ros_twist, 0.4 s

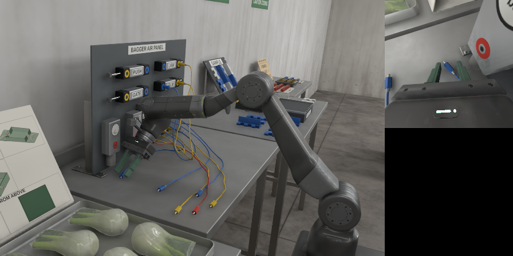R 735 162 20, 18 68 -71, 97 -26 0, 39. Base. Camera 52 1123 538, 40 -87 -29, -90 -43 6

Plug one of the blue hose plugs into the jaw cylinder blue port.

twist: {linear: {x: 0.000, y: 0.001, z: -0.002}, angular: {x: 0.00, y: 0.00, z: 0.00}}
gripper: {position: 0.000}
cmd_vel: {linear: {x: 0.000, y: 0.000}, angular: {z: 0.000}}
